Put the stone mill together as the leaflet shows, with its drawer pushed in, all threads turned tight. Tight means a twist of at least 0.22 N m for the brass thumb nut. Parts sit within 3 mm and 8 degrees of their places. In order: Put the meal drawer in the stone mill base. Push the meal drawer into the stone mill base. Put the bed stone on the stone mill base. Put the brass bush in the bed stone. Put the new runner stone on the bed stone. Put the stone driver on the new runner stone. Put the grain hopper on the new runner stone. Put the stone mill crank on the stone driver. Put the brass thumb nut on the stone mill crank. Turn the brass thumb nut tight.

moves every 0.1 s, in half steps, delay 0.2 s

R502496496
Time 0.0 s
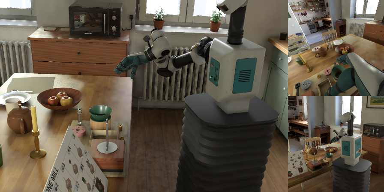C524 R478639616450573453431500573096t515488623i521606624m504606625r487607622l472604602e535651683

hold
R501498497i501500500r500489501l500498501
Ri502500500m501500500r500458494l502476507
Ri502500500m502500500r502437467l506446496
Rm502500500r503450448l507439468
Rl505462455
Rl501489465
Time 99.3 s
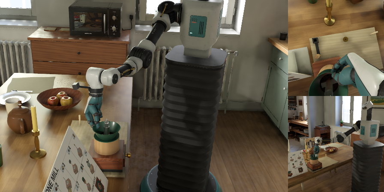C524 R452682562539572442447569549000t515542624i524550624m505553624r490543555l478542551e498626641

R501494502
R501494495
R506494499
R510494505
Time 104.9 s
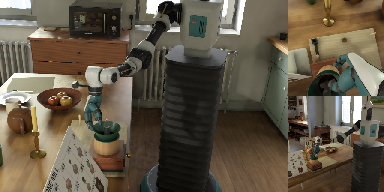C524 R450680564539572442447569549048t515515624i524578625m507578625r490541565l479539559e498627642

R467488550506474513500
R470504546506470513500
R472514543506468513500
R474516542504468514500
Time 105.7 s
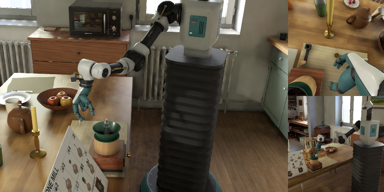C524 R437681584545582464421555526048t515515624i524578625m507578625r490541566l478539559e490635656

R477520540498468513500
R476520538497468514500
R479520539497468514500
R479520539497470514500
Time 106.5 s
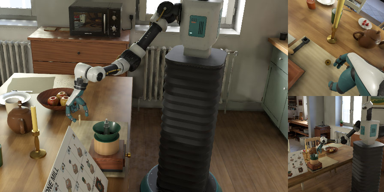C524 R426692601541589482409539484048t515515624i524578625m507578625r490541566l478539559e485641673

hold
hold
hold
B502502498
B505505496
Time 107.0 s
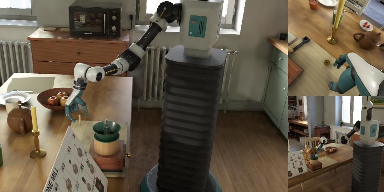C524 R425692602541589482409538481048t515515624i524578625m507578625r490541566l478539559e484641675

B509509493
B513513490
B518516486
B521519483
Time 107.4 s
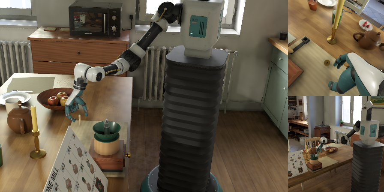C524 R426692601541589481409538482048t515515624i524578625m507578625r490541566l478539559e485642674

B524523481
B528526479
B531529476
B534532473
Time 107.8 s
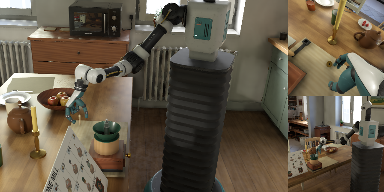C524 R427692597540589479408538487048t515515624i524578625m507578625r490541566l478539559e489642667

B537534471
B540536469
B542538467
B544540466
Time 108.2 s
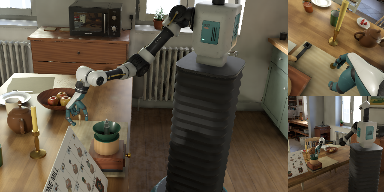C524 R428692590538589476407538495048t515515624i524578625m507578625r490541566l478539559e496642655

B547542464
B549544462
B550545461
B551546461
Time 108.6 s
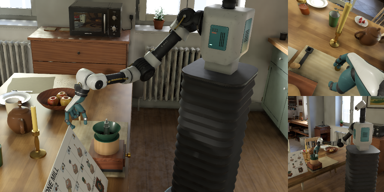C524 R428692582535589472408538505048t515515624i524578625m507578625r490541566l478539559e502641640

B552547460
B552547459
B552547459
B552547460
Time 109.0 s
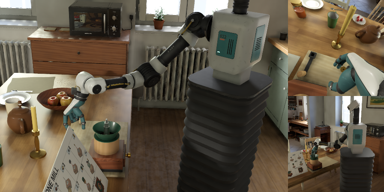C524 R427692572531589468409538517048t515515624i524578625m507578625r490541566l478539559e508641621

B553547460
B552546460
B551546460
B549544462
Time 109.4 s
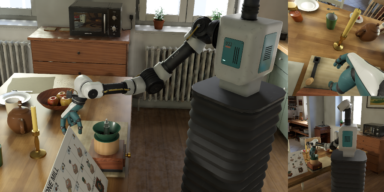C524 R425692563527589464412538528048t515515624i524578625m507578625r490541566l478539559e511641601

B548543463
B545541465
B543539466
B541537468
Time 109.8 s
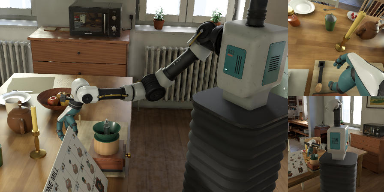C524 R422692554523589462416538538048t515515624i524578625m507578625r490541566l478539559e512641582

B538535470
B536533472
B532530475
B529527477
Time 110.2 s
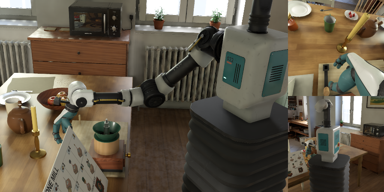C524 R418692548519589459420538546048t515515624i524578625m507578625r490541566l478539559e511641566

B526524479
B523521482
B519517486
B515514488
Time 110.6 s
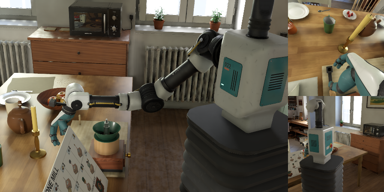C524 R416692543516589458423538552048t515515624i524578625m507578625r490541566l478539559e509641554

B511511491
B507507494
R504496500501500502500 B503503497
hold
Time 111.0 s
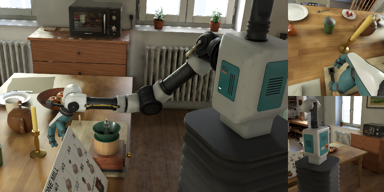C524 R414692541515589458425538554048t515515624i524578625m507578625r490541566l478539559e508641548

hold
hold
hold
R501502497503492505500
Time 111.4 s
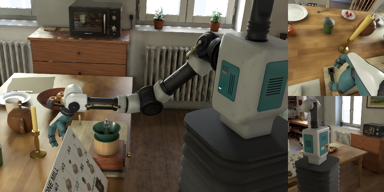C524 R414692541514590458425537554048t515515624i524578625m507578625r490541566l478539559e508642548

R501510502503484510500
R500514504503476512500
R501518506503472517500
R500520504501472518500
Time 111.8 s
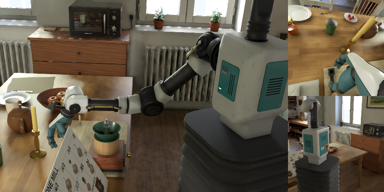C524 R414694541513591461419533549048t515515624i524578625m507578625r490541566l478539559e509642548

R499520503501470518500
R500522500500470516500
R499524498501470513500
R499528498500468512500
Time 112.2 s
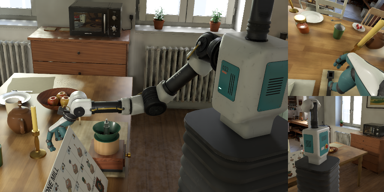C524 R413700543510593465407521529048t515515624i524578625m507578625r490541566l478539559e512644551

R498526497499470510500
R499524494499474505500
R499518494499480503500
R501506495501490502500
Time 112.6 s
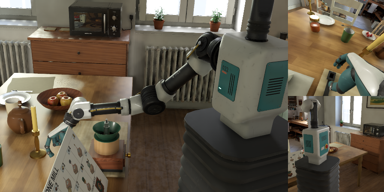C524 R412706542511594467401514507048t515515624i524578625m507578625r490541566l478539559e511643551

R503498498
hold
hold
R503518501498500501500
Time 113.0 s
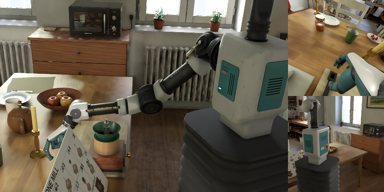C524 R412709542513594468401513500048t515515624i524578625m507578625r490541566l478539559e508641549

R502538503
R503544501
R502538499
R503522498
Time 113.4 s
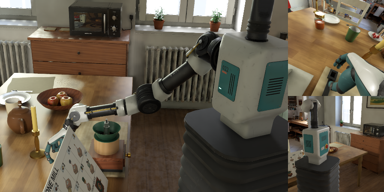C524 R412714543512594467401513500048t515515624i524578625m507578625r490541566l478539559e506640547

hold
hold
R504494500500500500500
hold
